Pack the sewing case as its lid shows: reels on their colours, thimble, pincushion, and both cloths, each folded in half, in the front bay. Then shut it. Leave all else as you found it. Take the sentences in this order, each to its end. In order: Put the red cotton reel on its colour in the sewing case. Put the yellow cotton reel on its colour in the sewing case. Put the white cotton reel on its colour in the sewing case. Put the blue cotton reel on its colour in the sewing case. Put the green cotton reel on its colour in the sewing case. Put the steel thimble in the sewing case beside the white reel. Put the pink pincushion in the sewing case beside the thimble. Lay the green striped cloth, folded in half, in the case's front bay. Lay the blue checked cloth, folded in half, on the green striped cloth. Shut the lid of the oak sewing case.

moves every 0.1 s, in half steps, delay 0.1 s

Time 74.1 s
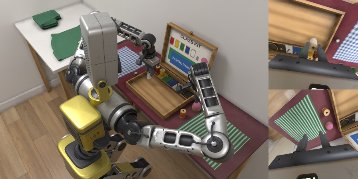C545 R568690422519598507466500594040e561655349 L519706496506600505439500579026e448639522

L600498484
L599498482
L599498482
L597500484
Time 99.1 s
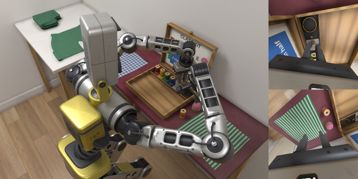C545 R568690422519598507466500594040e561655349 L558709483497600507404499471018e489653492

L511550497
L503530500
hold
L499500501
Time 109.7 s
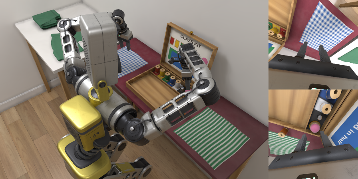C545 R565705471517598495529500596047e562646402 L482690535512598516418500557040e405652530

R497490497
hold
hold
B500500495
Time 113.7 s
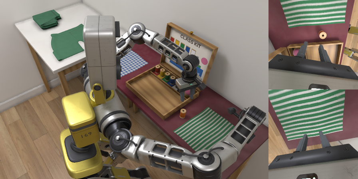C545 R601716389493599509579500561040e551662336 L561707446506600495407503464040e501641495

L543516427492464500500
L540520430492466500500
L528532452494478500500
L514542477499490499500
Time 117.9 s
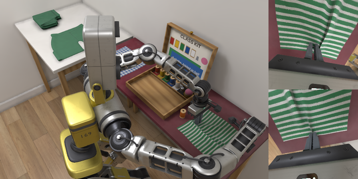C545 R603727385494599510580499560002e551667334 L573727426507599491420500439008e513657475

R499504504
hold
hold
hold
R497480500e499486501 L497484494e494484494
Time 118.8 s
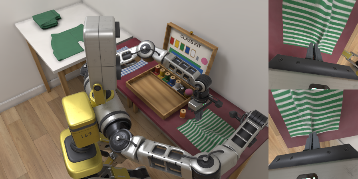C545 R602715385493599510579499561002e550663334 L571715425507599491420500439000e511652474

R491408497 L490408496
R494448497 L494446497
R499484499
hold
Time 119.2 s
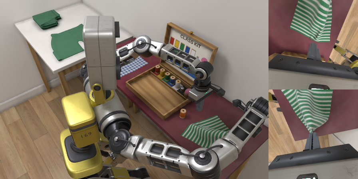C545 R600700385493599510579499561002e549657334 L569700424507599491421500439000e508645473

hold
hold
R500500500 L500500500
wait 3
R506522500 L506520500500500500540
R511542497 L510542498
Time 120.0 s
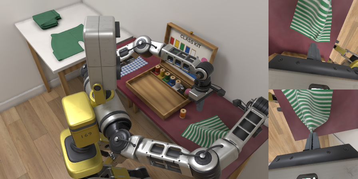C545 R600700385493599510579499561002e549657335 L570700424507599491421500439000e508645473

R514556497 L514554497
R514556497500498500500 L514554497500498500500
R514552497 L516550498
R511544497501498501500 L513542498
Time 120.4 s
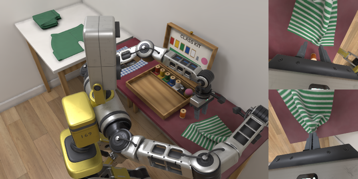C545 R603712384493599509579500562002e550661335 L572712424507599491421500438040e510650472

R506524500 L507524499
hold
R500500500
hold
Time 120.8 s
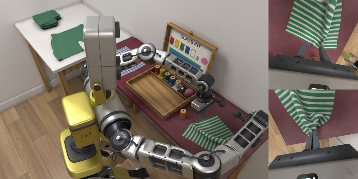C545 R604716384492599510578500562002e551663335 L574716424507599491421500438040e512654471

hold
hold
R500506500 L500520500
R500512500 L500538500
R500518500 L501542499
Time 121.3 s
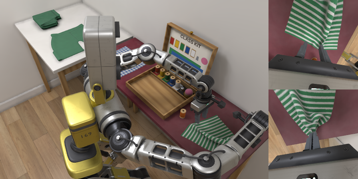C545 R604717384492599510578500562002e551664335 L574719424507599491421500438040e512654471

R500516500 L501534499
R500514500 L500530500
R500514500 L499526501500500500488
R499510501 L499516501
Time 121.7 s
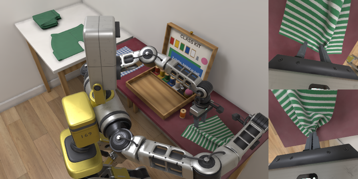C545 R604720384492599510578500562002e551665335 L574726424507599491421500438040e513658471

R497502503 L497506503500500500484
R497500506 L496506504
L496506504500500500492
R497500506 L494506506500500500492
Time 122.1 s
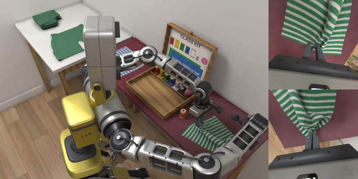C545 R604721385492599510578500562002e552665335 L574727424508599491421500438007e513658472

R496500504 L496506507501500501495
R496500504 L496506507
R497500503 L494506506
R499500504 L496506507
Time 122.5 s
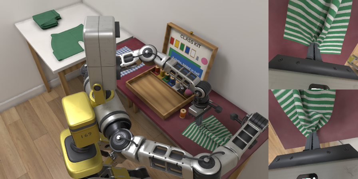C545 R603721385492599510578500562002e551665335 L573727425508599491421500438002e513658473

R499500504 L496506507
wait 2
L497506503
hold
R500496500 L497502503
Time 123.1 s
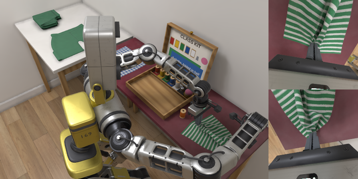C545 R603721386492599510578500562002e552665335 L573727425508599491421500438002e513657474

R499480499 L494478500
R496458496 L494446497
R494434492e492468500 L496414493
R494418492e490464502 L493396490
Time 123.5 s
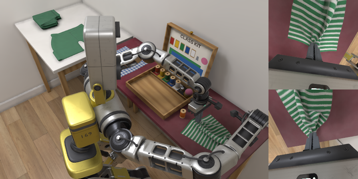C545 R602715386492599510578500562002e551664335 L572719425507599491421500438002e512654474

R494410492 L491390489
R494408492 L493390490
R493406493 L491394492499500501500
R486406497 L487402496e480464478
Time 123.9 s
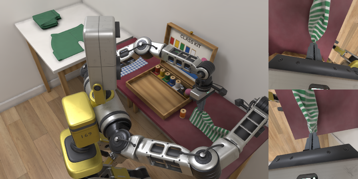C545 R601695384492599510579500562002e549657335 L570695423507599491421500438002e508645471

R468424519499500501500 L469424517499500501500e473456516
R448448541497500503500 L448450541497500503500e465452561
R435476560496500504500 L435476563496500504500
R428496567494500506500 L428496570497500506500
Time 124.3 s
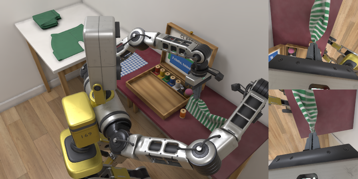C545 R593680389491599509579501562002e548650338 L562680429506599489422498438002e502636475

R426506570496500507500e500484517 L427504571497500506500
R427506571497500506500e500480520 L427506571496500507500
R427504571497500506500e502482527 L427506571496500507500
R427504571497500506500 L427506571496500507500
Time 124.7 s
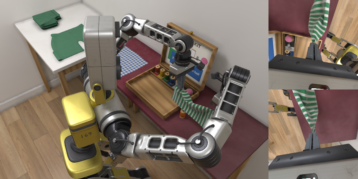C545 R577681404488599505578507562002e548646341 L546681444503599486422494438002e492631496

R427504571497500506500 L426506573497500506500
R427504571497500506500 L426506573497500506500
R428506570497500506500 L427506571497500506500e431510570
R428506570497500506500 L427506571496500507500e427514563
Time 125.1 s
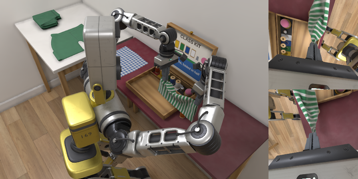C545 R561682420484599502578511561002e549643350 L530682459499599484422489438002e478632514

R426504570497500506500 L427506571496500507500
R427504571497500506500e495478562 L427506571497500506500
R427504571497500506500e491478567 L427504571497500506500
R430504569e491484567 L428504570497502506500
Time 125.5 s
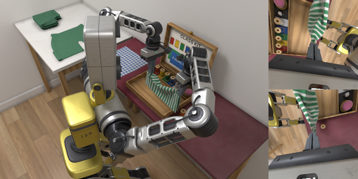C545 R545683435480598500578516561002e548639363 L514683475496598481423485439002e462636528

R435504563497500503500e489488565 L436506566497502506500
R443504556497500506500e489490559 L444504557497500506500
R458504540 L459502541
R476502524 L476502524500500503500
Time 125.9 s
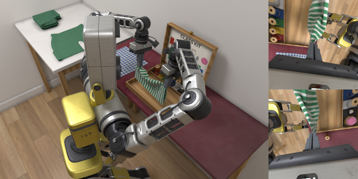C545 R531684448477597497577519561002e546635377 L501684488493597478423481439002e446645536

R490500510 L490502510
L497500503
hold
hold
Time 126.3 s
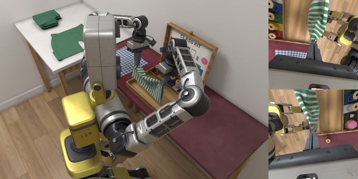C545 R529684451477597498577519561002e545635380 L498684490492597478423480440002e443648538

R496522490 L493522493
R489546483 L486544489
R491558483 L489556489
R500556492501500499500 L496558496501500499500
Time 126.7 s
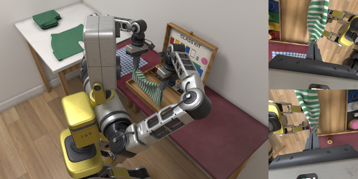C545 R528691448477597498577519561002e546637378 L497690488492597479423480439002e442650538

R516552507501500496500 L513554510504500496500
R531546522504500493500 L530548524504500493500e504512504
R537544531506500494500 L538544529504500493500e509508503
R540544531506500494500 L538542529506500491500e511510503
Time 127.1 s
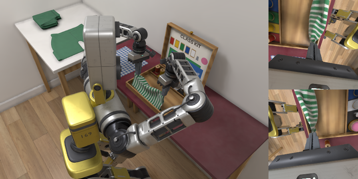C545 R532702451481598500578515561002e549641379 L500702491495598481422484439002e442654540

R540544531507500493500 L540542531506500491500e510510504
R538544529506500491500 L540544531506500491500
R537542531506500491500e503516523 L538544529507500493500
R538542532507500493500e503518523 L537544531506500494500
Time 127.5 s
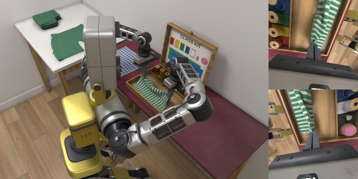C545 R540711457486599504578509562002e551646383 L509711498501599485422491439002e445656541

R540542531507500493500 L540542531504500493500
R538542529506500491500 L538540529506500491500
R533536527504500493500 L533536527507500493500
R526530520504500496500 L526528520506500494500
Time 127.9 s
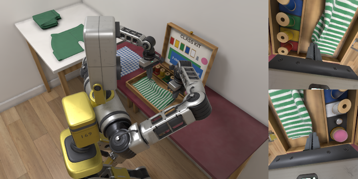C545 R549720464491599508579502562002e552651388 L517720504505599489421497438002e449658541

R514516511503500497500 L514516511
hold
hold
R500500500 L500500500
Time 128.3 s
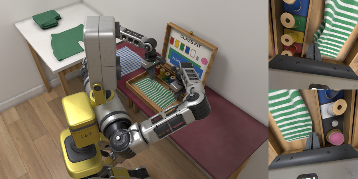C545 R551723466493599509579500562002e552653391 L520723506507599491421500438002e451659541

R500500500500500500516 L500500500500500500516
hold
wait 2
R500498500 L500498500
R500480500 L500480500
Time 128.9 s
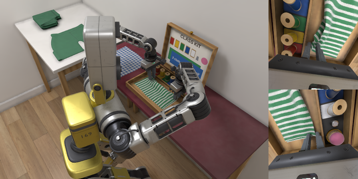C545 R551723466493599509579500562018e552653391 L520723506507599491421500438018e451659541

R500460500 L500460500
R499450499 L499450499
R497448497 L497446497e494478494
R493440493 L493440493e489476494
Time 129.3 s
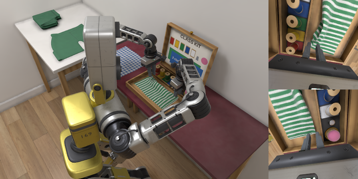C545 R551716466493599509579500562018e551650390 L520716506507599491421500438018e450658541

R486438489 L486438489e490478493
R483446486 L483448486
R484458487 L484460487
R490478493 L491478492
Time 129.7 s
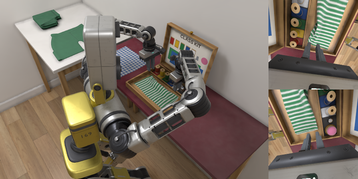C545 R549704464493599510578500562018e549644387 L517704504507599491421500438018e448653540

hold
L500500500
hold
B500500501
B500500507
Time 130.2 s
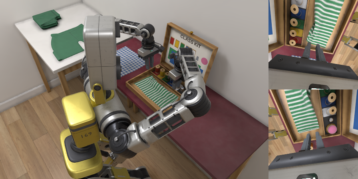C545 R547701463493599509579500562018e549643386 L516701503507599491421500438018e447652539

B500500519
B500500533
R499500501 L499500501 B500500546
B500500557
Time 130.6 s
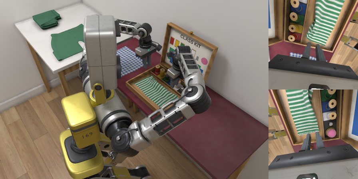C545 R545701468492599509575500566018e550643391 L511701506508599491425500434018e440652539

L499500501 B500500565
B500500570
R499500501 B500500574
B500500575
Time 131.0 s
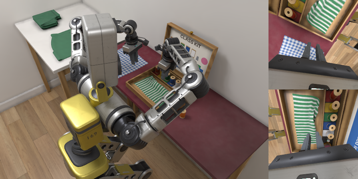C545 R533701485491599507561500579018e553643410 L492701516509599493438500421018e417652534

L500500500500498500500 B500500572
B500500567
L500500500500500500500 B500500560
R501500499 B500500550
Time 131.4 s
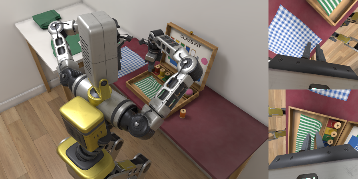C545 R515701500489599505543500590018e551643432 L469701522511599495458500409018e391653523

B500500538
L501500499 B500500525
R503500500 B500500512
L503500500
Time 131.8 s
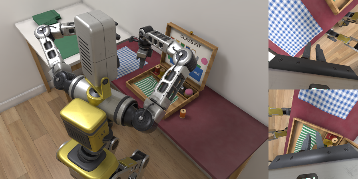C545 R504701507489599504531500595018e548643444 L456701523512599496469500405018e378653515

hold
hold
hold
R490500516500512500522 L502500533500512500522
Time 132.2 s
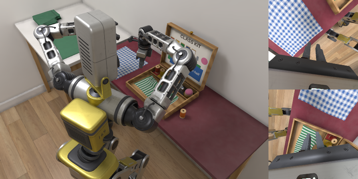C545 R504701507489599504531500595018e548643444 L456701523511599496469500405018e378652515

R479500533500524500500 L502500566500524500500
R472502546500532500500 L501500591500530500500
R472500548500534500500 L501500602500534500500
R469500551500536500500 L502500606500538500500
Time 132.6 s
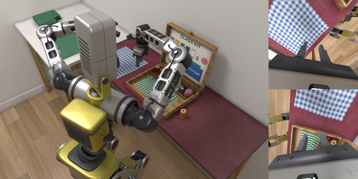C545 R500701513489599505545500589040e543643448 L456701535511599494456500410040e381654517

R468502553500538500500 L502502606501538501500e551500519
R465504553500538500500 L507506605503538500500e565498522
R464512554501536501500 L508512600501536499500
R466536548501532499500 L506536588500532500500
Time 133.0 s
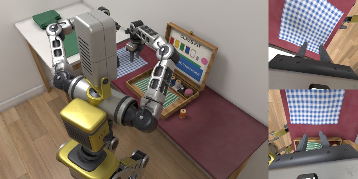C545 R493701525491599507568501574040e531645456 L457701558509599491432500426040e393654522

R473558538501526499500 L506558571501526501500
R485564524501514501500 L506566542503516500500
R496556510 L503558517
R499532501 L500534503
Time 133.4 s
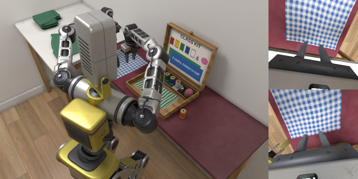C545 R488712533493599509580501559040e522653463 L458712573507599489420499441040e405660526

R500512500501500499500
R500500500
hold
hold
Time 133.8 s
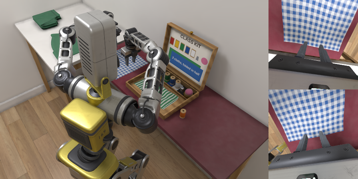C545 R488716533493599510581500559040e522654463 L458716573507599490419500441040e404662527

R500500500
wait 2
R501520499 L501520499
R500538497 L500538497
R499540499 L499542499
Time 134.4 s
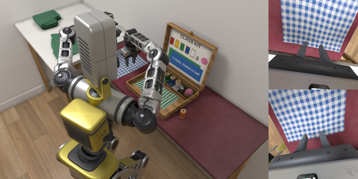C545 R488719533493599510580500559040e523655463 L458719573507599490419500441040e404663527

R500532500 L499532499
R501528499 L500528500
R501528499500500500488 L500528500500500500488
R501516499 L501516499
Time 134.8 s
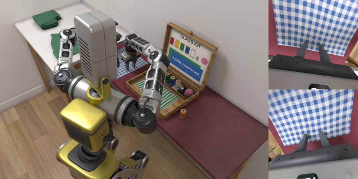C545 R488726533493599510580500559037e524658464 L458726573507599490420500441040e403666527

R501504496500500500488 L501506496500500500487
L501506496
R504506496500500500492 L504506496499500501492
R506506494499500499492 L504506493499500501492
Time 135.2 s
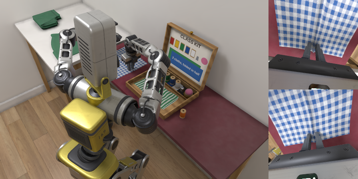C545 R488727532493599510580500559005e524659464 L458727573507599491420500440007e403666527

R507506496497500500495 L504506493500500500495
R506504494 L503506494
R506504494 L504506496
R506504494 L506506494
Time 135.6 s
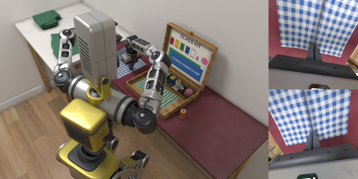C545 R488727531492599510580500559002e525658464 L459727572507599492420501440002e403666527

R506504494e501490496 L506506494
hold
hold
hold
